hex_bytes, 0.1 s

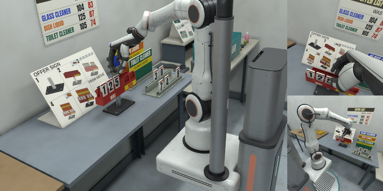R -173 567 1406, -24 94 -25, -78 -3 63, 19, tips 21 46 176, 33 87 178, 9 87 177, -14 58 90, -30 54 82. Base. Camera 1626, -3 46 89, 100 7 0

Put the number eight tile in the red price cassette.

6FC7D079F800800800DB9800800800800800800800800800800800800800800800800800800
